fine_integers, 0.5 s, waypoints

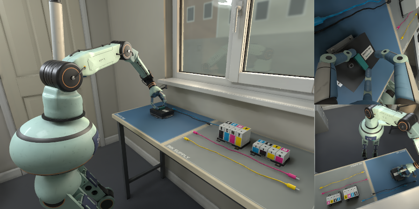R 501 314 68, 26 -63 -74, -66 -67 34, 56, tips 0 -37 146, 26 15 144, -33 25 146. Base. Camera 154 -797 458, 25 92 -31, 96 -28 -3
50079,31365,6770,23724,-8084,6435,5650,0,-3715,14561,2576,1479,14426,-3337,2532,14611,0,0,0

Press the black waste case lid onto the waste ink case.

49556,31092,11497,23706,-8095,6425,7688,0,-4714,14683,3951,2317,14678,-3988,2372,14674,-7,-14,1
